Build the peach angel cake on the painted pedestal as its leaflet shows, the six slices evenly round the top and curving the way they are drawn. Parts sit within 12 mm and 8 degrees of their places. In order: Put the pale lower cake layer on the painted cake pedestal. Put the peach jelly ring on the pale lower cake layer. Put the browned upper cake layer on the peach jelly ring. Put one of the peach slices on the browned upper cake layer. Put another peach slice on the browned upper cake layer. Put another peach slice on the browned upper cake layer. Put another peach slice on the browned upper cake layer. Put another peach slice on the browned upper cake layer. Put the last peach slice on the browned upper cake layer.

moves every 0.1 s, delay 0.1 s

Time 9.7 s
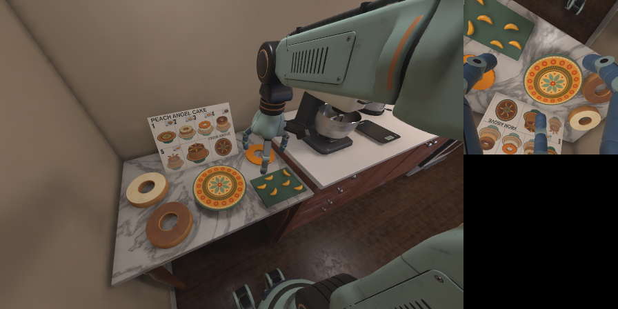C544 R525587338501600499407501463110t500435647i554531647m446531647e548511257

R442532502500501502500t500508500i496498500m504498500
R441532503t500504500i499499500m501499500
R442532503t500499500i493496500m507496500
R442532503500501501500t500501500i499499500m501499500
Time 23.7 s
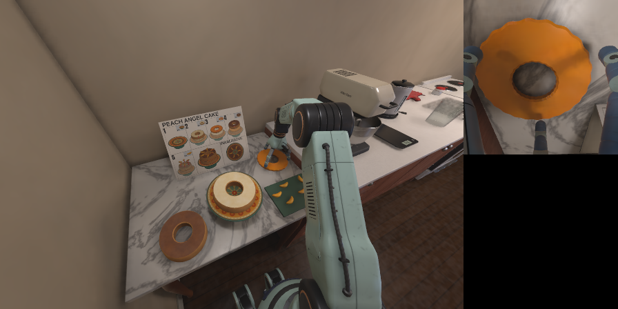C544 R562654405500600499401500515142t500418647i571541647m429541646e553552327

hold
hold
Rt500498499i501501499m498501499
Rt500491495i508505496m492505496
Rt500482488i517510489m483510489
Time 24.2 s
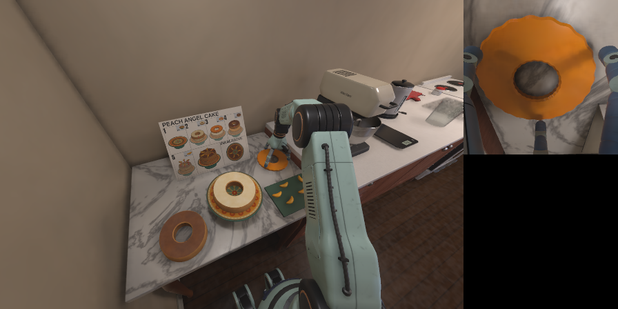C544 R562654405500600500401500515142t500418646i571541646m429541646e553553328

Rt500476483i521512484m479512484
Rt500480484i518510485m482510485
Rt500489491
hold
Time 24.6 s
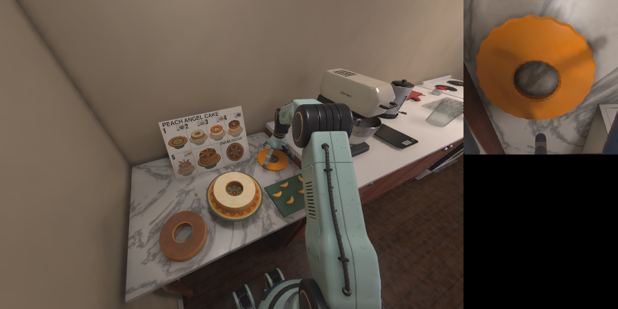C544 R562654405500600500401500515142t500394631i590552633m410552633e553553328

hold
hold
R501511505t500512510i488494509m511494509
R503520510
R502519509i489494508m511494508
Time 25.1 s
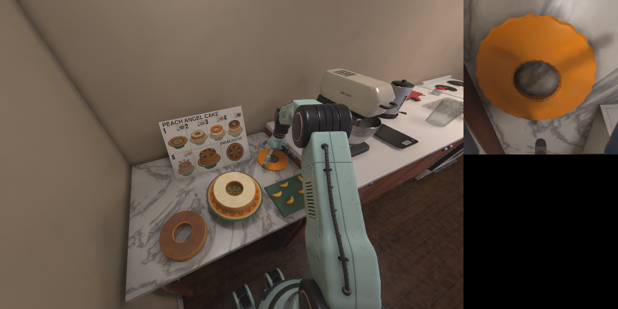C544 R562656406500600500401500515142t500392629i593553631m407553631e554554329

R501513504t500515510i493496505m507496504
R500507500t500513508i494496504m508495505
Rt500506504i495497504m501499501
R500502500t500501499i496497502m504498502
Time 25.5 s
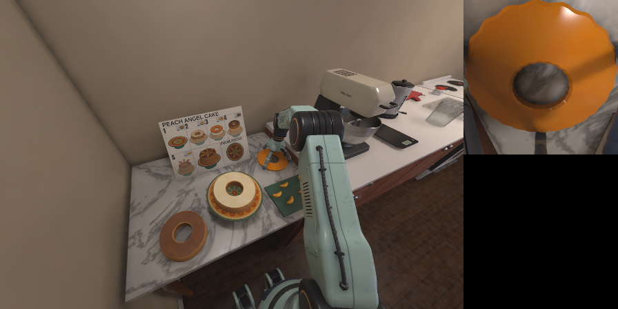C544 R563662408500600500401500515142t500407641i582548639m418547639e554559331

Rt500504501i492495504m509495505
Rt500507502i489493505m512493506
hold
Rt500507503
hold
Ri491495505
hold
R500500500
R499493499
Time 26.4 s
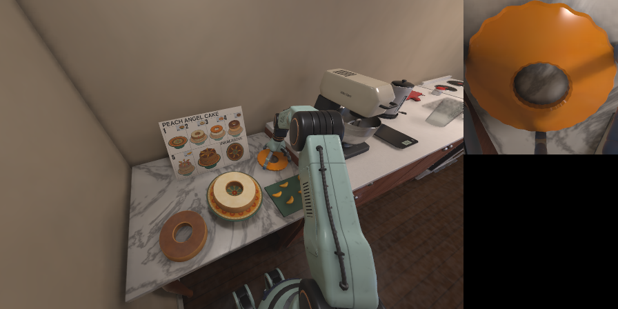C544 R563662408500600500401500515142t500408640i580546640m420546640e554559331

R498484497
R493474492
R487467485m508495505
R480464477
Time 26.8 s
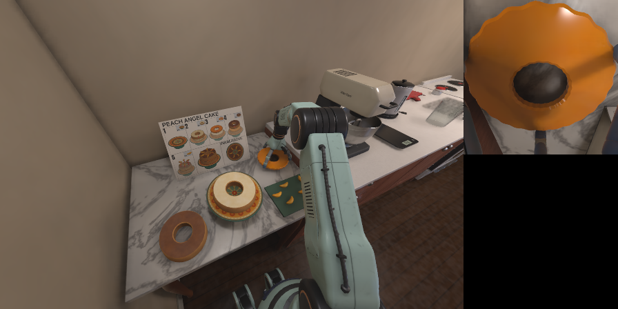C544 R562656406500600500401500515142t500408640i580546640m420546640e553555329

R476465471
R473468468
R471471466
R470474465
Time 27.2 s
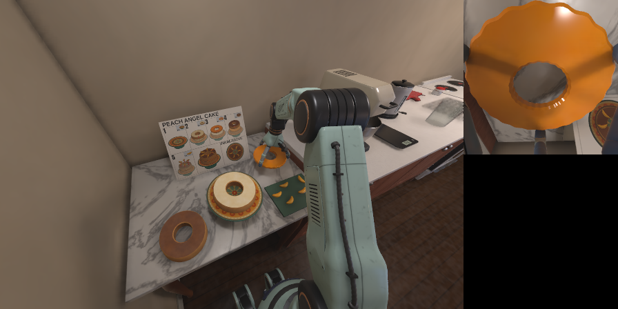C544 R552642395500600501401500515142t500409640i580546640m420545641e548540317

R470476464t500506503m508497503
R469479463
R468482463
R467484462
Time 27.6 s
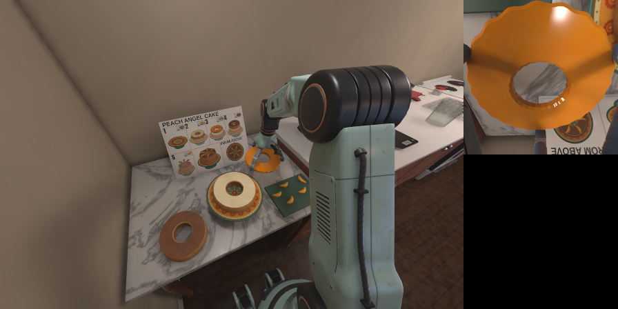C544 R539632379500600501401500515142t500409641i580546640m420546640e543528303

R467486461499500500500
R467489461
R466492461
R466496460m509495504
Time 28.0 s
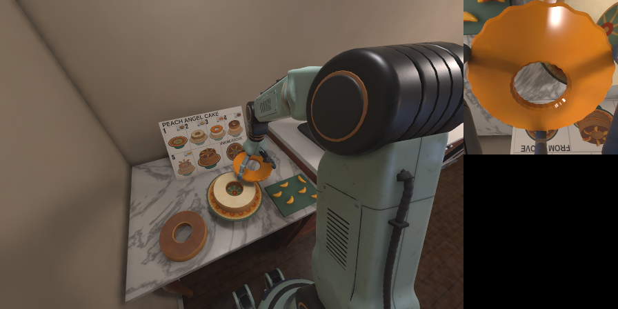C544 R524626363500600501401500516142t500409641i580546640m420547640e540520289

R467500461
R472505467
R477510473
R486515484
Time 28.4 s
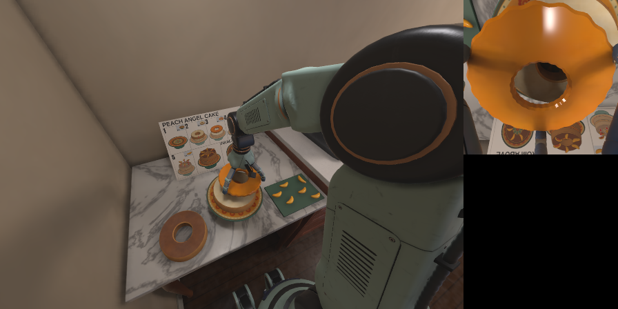C544 R510626347501600501401500516142t500409641i580546640m420546640e539516279

R494518493
R498516498
R499511500
R500504500i491497504m508495505
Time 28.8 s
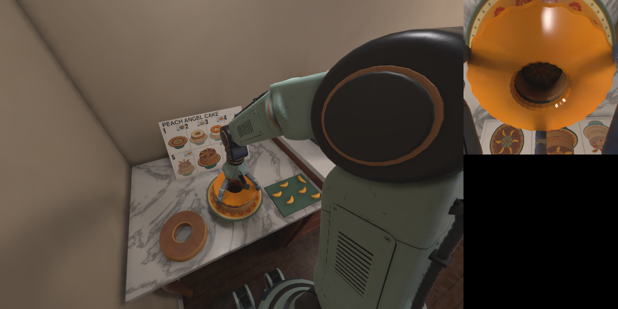C544 R506634342500600500401500516142t500409641i580546640m420546640e537517281

hold
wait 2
R500501500t500504502i494497503m507496503
Rt500501501i498499501m502499501
R500501500t500499499i501500499m499501499
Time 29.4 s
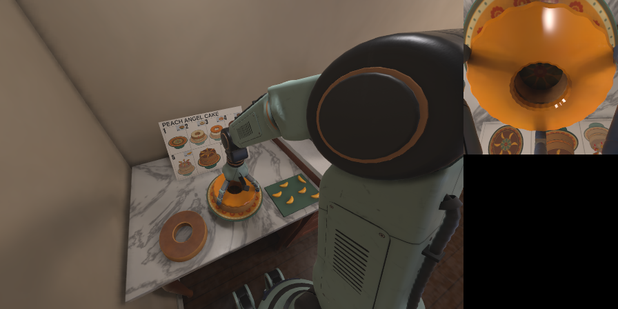C544 R506635342500600500401500515142t500408640i580547640m419546640e537517282

Rt500497498i503501498m497502498
Rt500495496i504502496m496503496
Rt500487490i511506492m489507492
Rt500489491m491505493
Rt500493494i507503495
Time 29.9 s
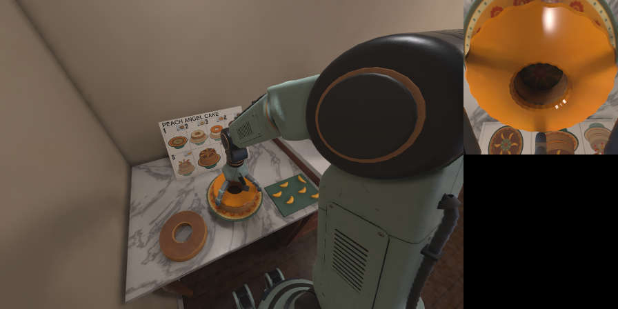C544 R506635342500600500401500516142t500399634i587551634m412551634e537518282

Ri502501499m498501499
R500499500t500507506i494496504m505497504
R499492499t500511510i489494509m511494509
R497484496t500511509i490494508m510494507
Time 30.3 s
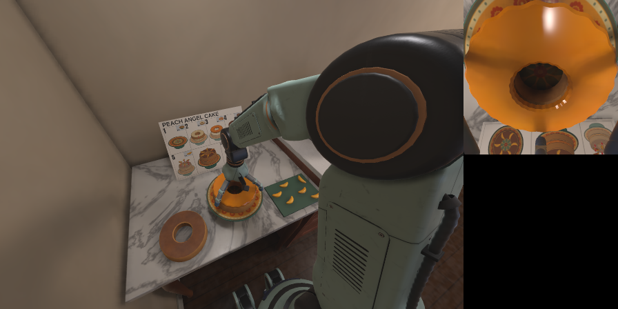C544 R506635342500600500401500515142t500398633i588551634m411552633e537517282

R489479486t500512508i491495506m508496505
R481477475t500512507i488493508m511494507
R472481464500499500500t500511506i489493506m510494507
R467489457t500508504i491495505m509494506
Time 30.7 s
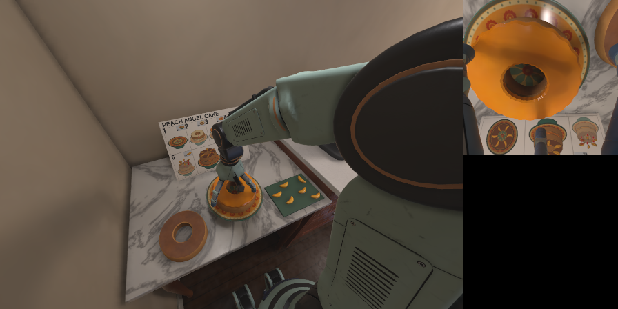C544 R500625334500600501401500515142t500413644i576544643m423545642e539515275

R465499455499498500500t500506502i491495502m509494503
R464506454t500505501i487493501m509495502
R465514455t500505500m512493500
R466521456499499501500t500506500i490494500m511494500
